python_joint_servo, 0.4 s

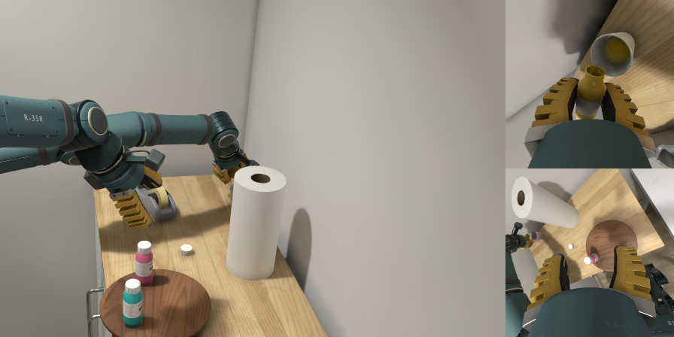R joints 23 14 54 118 -58 41 -92, 522 -69 1179, 56 13 -82, -33 -87 -37, 62. L joints -8 76 -61 34 16 52 107, 810 364 985, 34 45 -83, -80 -32 -50, 31. Torso joints 115. Camera 391 -936 1725, 30 83 -47, 95 -29 10
right.servo_j([0.408, 0.242, 0.936, 2.051, -1.020, 0.717, -1.597])
right.gripper.move(0.062)
left.servo_j([-0.134, 1.330, -1.065, 0.589, 0.285, 0.915, 1.871])
left.gripper.move(0.031)
torso.move(0.115)

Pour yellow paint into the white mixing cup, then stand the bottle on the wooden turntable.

right.gripper.move(0.061)
left.servo_j([-0.130, 1.245, -0.958, 0.713, 0.368, 0.804, 1.795])
left.gripper.move(0.000)
